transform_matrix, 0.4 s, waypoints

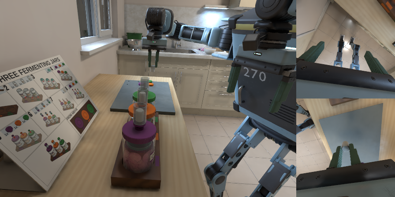R 403 -357 224, 0 0 -100, 92 -40 1, 20. L 336 107 244, 0 0 -100, 0 -100 0, 110. Base. Camera 725 355 396, -36 -84 -41, -93 37 5
right matrix: 0.399 0.917 0.005 0.403 0.917 -0.399 -0.002 -0.357 0.000 0.005 -1.000 0.224; gripper: 0.020
left matrix: 1.000 -0.003 0.003 0.336 -0.003 -1.000 -0.002 0.107 0.003 0.002 -1.000 0.244; gripper: 0.110
base: 0.000 0.000 0.000

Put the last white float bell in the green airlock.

right matrix: 0.398 0.917 0.008 0.478 0.917 -0.399 0.003 -0.239 0.006 0.006 -1.000 0.259; gripper: 0.016
left matrix: 1.000 -0.003 0.003 0.336 -0.003 -1.000 -0.003 0.107 0.003 0.003 -1.000 0.244
